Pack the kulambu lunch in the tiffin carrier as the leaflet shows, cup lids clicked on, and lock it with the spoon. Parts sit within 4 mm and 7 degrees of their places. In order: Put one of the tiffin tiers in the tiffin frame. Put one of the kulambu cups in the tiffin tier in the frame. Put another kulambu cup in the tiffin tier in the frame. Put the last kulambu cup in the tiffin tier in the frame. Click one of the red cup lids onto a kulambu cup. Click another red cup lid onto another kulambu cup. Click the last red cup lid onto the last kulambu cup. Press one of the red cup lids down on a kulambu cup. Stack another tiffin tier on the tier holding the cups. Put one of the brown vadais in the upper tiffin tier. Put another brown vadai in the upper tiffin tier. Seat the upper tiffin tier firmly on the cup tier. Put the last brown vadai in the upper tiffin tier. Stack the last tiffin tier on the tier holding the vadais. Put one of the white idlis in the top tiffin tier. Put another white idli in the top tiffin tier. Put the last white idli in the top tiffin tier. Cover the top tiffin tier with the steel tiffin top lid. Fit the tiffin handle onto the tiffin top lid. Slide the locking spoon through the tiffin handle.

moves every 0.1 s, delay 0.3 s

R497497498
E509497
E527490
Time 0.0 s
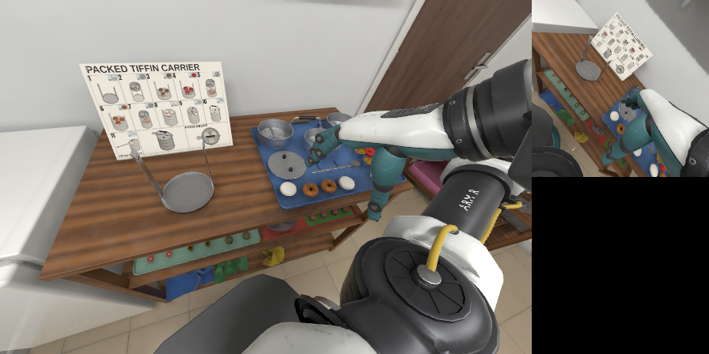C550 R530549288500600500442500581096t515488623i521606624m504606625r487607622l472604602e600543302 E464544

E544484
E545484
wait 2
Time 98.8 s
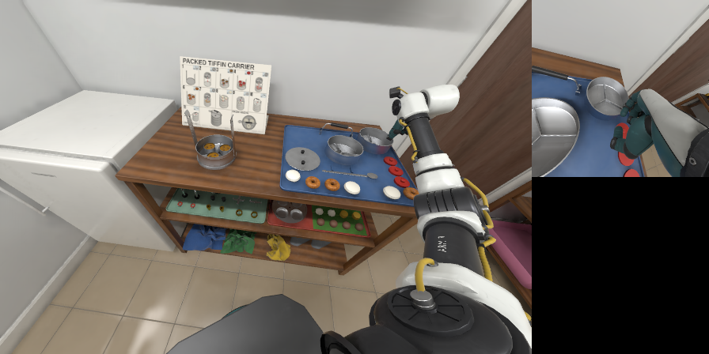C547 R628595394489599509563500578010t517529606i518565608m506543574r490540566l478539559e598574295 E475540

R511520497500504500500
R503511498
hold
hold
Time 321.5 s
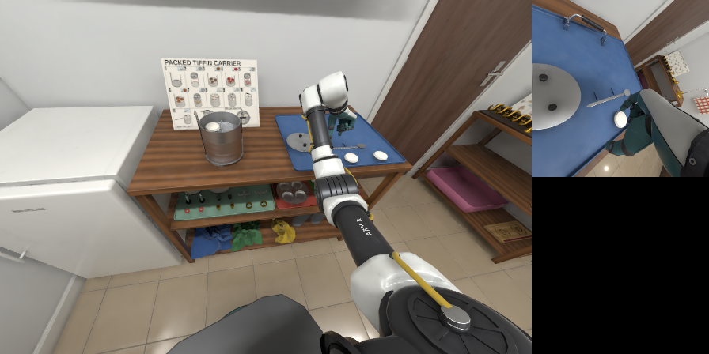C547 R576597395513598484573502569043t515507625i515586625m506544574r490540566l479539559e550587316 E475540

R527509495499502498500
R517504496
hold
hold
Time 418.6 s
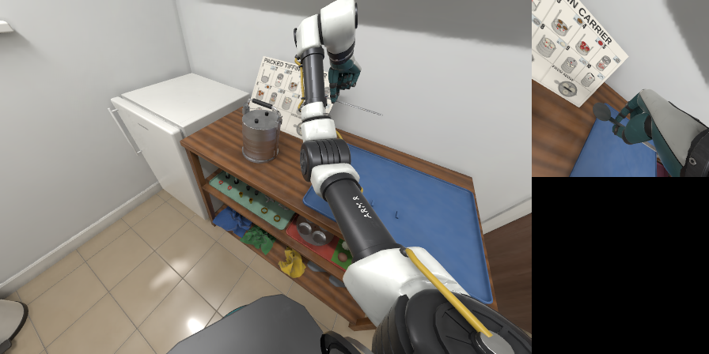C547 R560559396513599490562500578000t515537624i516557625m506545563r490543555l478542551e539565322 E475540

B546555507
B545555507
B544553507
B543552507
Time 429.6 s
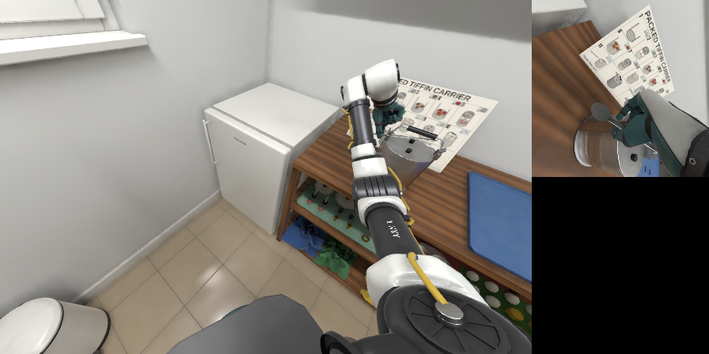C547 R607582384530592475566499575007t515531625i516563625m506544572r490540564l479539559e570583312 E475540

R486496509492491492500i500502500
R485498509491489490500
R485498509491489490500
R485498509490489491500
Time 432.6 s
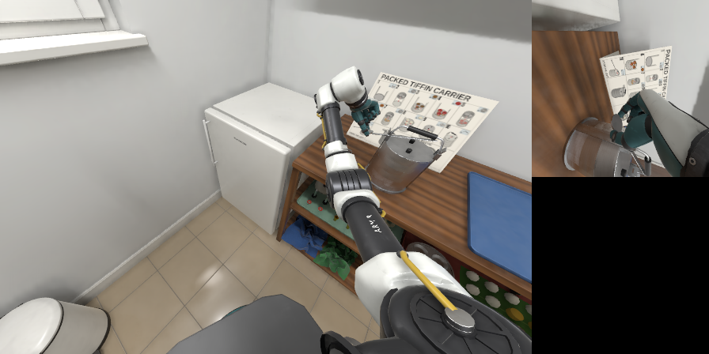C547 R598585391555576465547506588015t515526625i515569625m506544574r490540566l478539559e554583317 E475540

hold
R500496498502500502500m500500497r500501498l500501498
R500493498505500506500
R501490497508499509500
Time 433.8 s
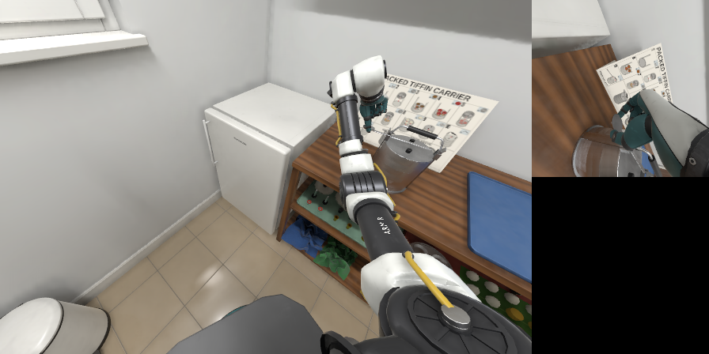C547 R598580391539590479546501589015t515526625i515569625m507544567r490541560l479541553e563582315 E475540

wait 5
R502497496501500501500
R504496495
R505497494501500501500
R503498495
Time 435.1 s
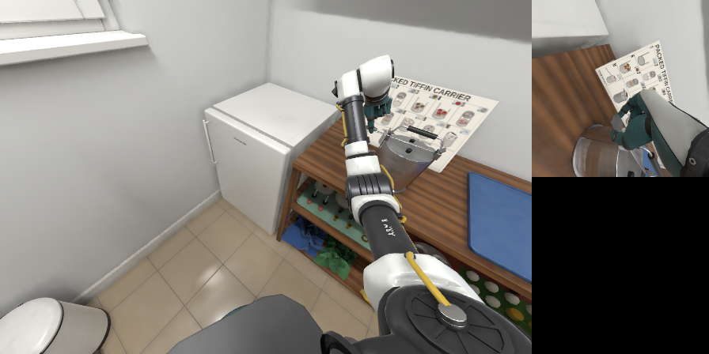C547 R600580389537591480546501589015t515526625i515569625m507544567r490541560l479541553e566583314 E475540

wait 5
R501498498500501500500
R503498496
R504498495
R503498496
R502498497
hold
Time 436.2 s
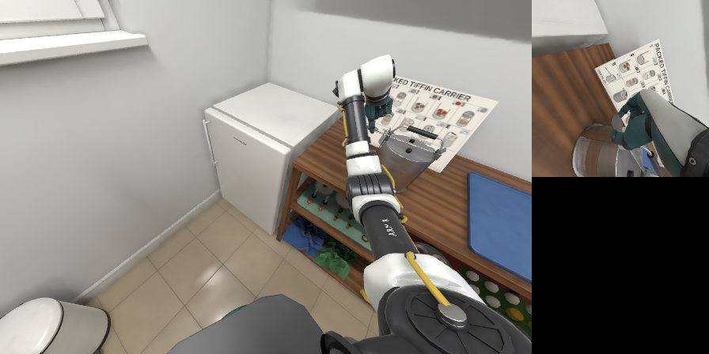C547 R600580389537591480547501589015t515526625i515569625m507544567r490541560l479541553e567583313 E475540

hold
hold
hold
R502498496500500499500
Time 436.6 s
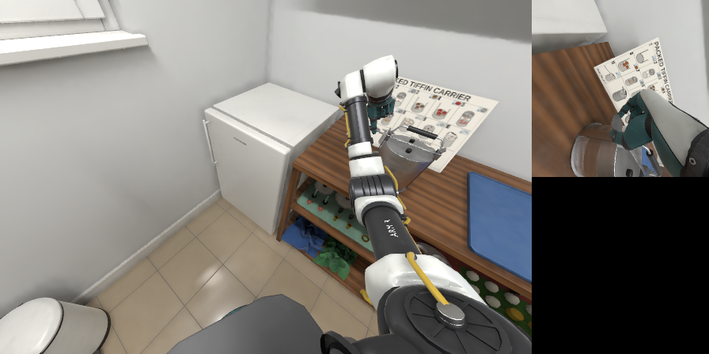C547 R601580388537591480547501588015t515526625i515569625m507544567r490541560l479541553e568583313 E475540

R504498494
R506498492
R507498492
R506498494
R504498495
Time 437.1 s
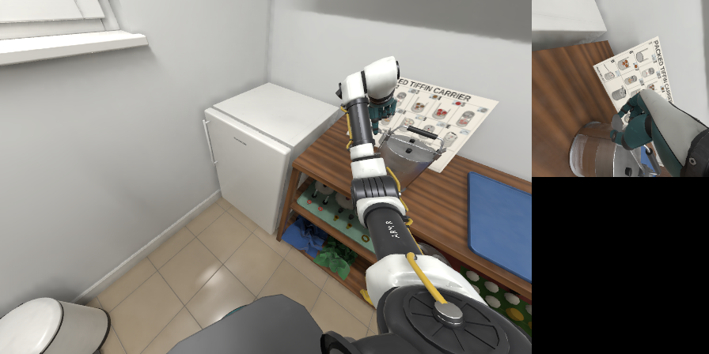C547 R603580387538590480547500588015t515526625i515569625m507544567r490541560l479541553e569583312 E475540

hold
hold
R500498498
hold
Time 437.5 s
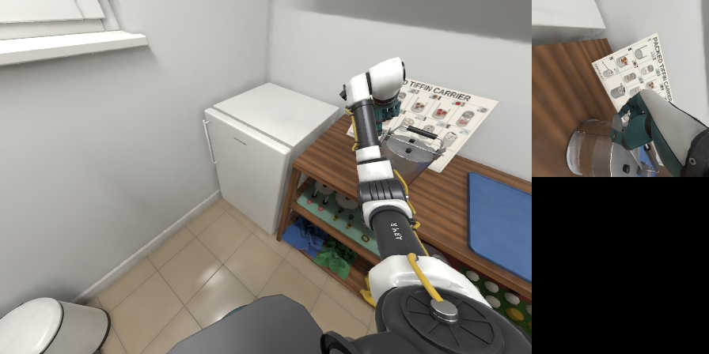C547 R605580385538590480547500588015t515526625i515569625m507544567r490541560l479541553e573584310 E475540

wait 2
Rt501503499i500497499
Rt501500500i500499500
Rt500498500i500502500
Rt500496500i500504500
Rt500496500i500505500
Rt500496500i500503500m500500501r500500501l500500501
Rm500500504r500499503l500498502
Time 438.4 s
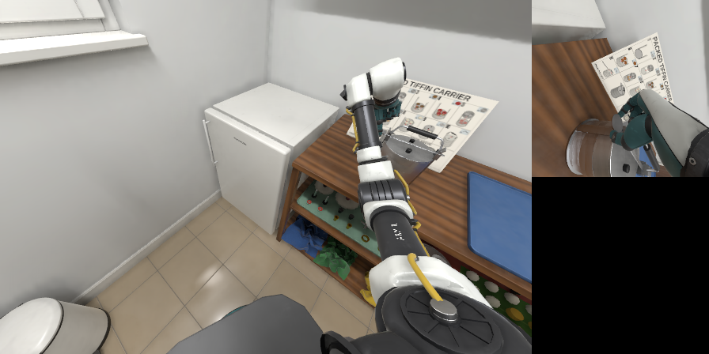C547 R605580385538590480547500588016t515525625i515570625m507544567r490541560l479541553e573584310 E475540

Ri500499500m500500506r500499505l500499504
Rm500500505l500499504
Rm500500504l501500503
Rr500500502l500500502
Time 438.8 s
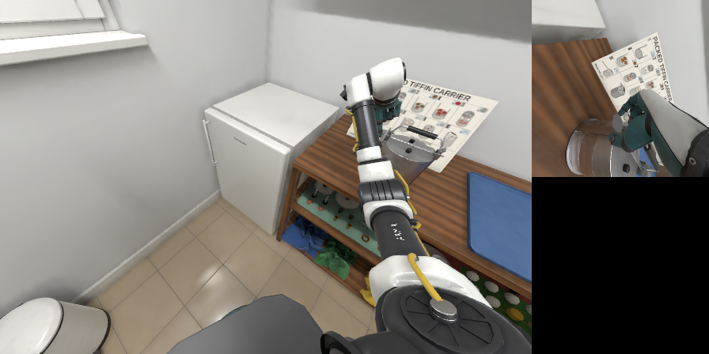C547 R605580385538590480547500588023t515521625i515574625m507544568r490541561l478540554e573584310 E475540

hold
Rl500500501
R499493499
R499484499
R494475497
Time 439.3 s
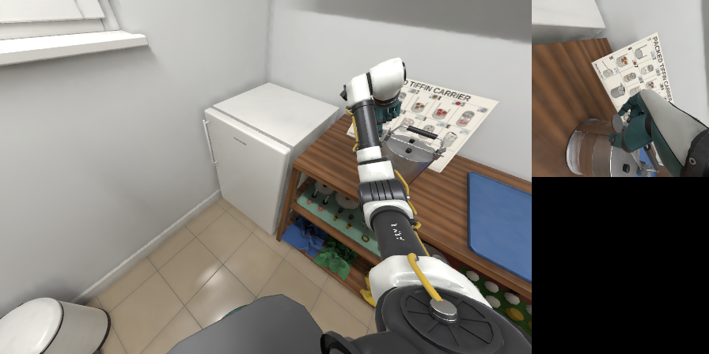C547 R605580385538590480547500588023t515520625i515573625m507543574r490540566l478539559e573584310 E475540

R485469495
R478468495
R475470494
R477476495
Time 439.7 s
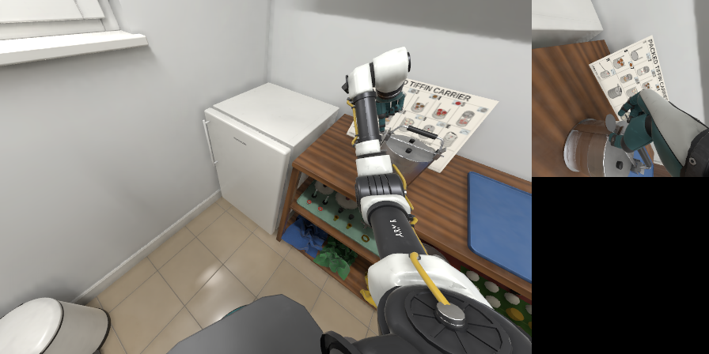C547 R604573384538590480547500588023t515520625i515573625m507543574r490540566l478539559e571581312 E475540

R482483495
R488490496
hold
R498497498
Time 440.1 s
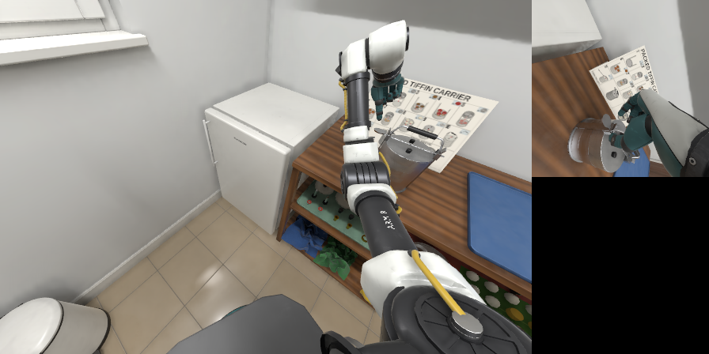C547 R594563383538590480547500589023t515520625i515573625m507543574r490540566l478539559e562576318 E475540

hold
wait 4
R500498499
hold
hold
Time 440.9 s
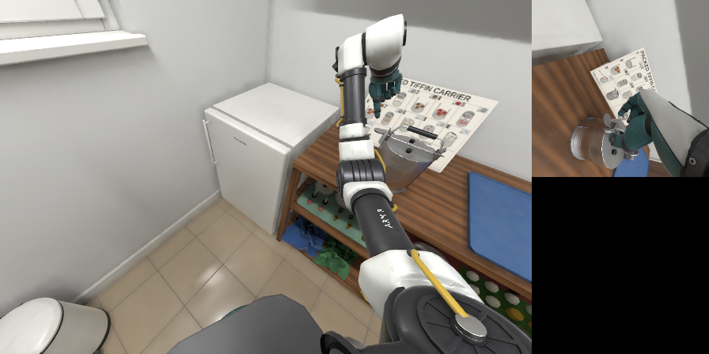C547 R592561382538590480547500588023t515520625i515573625m507543574r490540566l478539559e559575319 E475540

hold
hold
hold
hold
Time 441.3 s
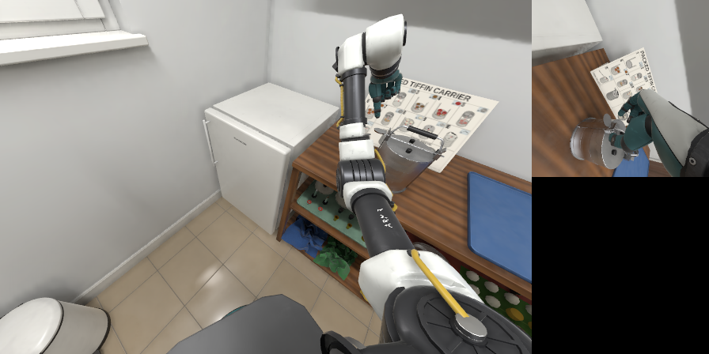C547 R592561382538590480547500588023t515520625i515573625m507543574r490540566l478539559e559575319 E475540

hold
hold
hold
hold
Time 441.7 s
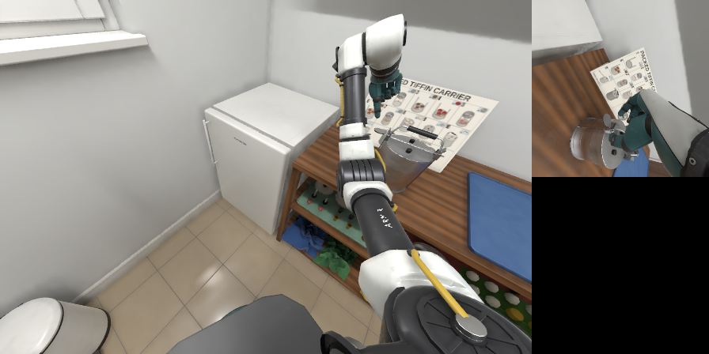C547 R592561382538590480547500588023t515520625i515573625m507543574r490540566l478539559e559575319 E475540

done
